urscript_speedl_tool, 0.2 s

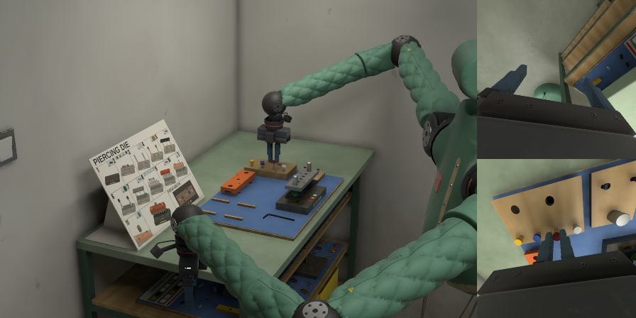R 123 881 2321, 0 100 0, 91 0 -42, 14. L -129 963 1552, 0 100 0, 0 0 100, 110. Base. Camera 960, 0 35 94, 100 0 0

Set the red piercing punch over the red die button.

speedl(in_tool([-0.030, 0.026, -0.136, 0.00, 0.00, 0.00]), a=5) # right
rq_move(255) # right
speedl(in_tool([0.000, 0.000, 0.000, 0.00, 0.00, 0.00]), a=5) # left
rq_move(0) # left
set_base([0.000, 0.000, 0.00])
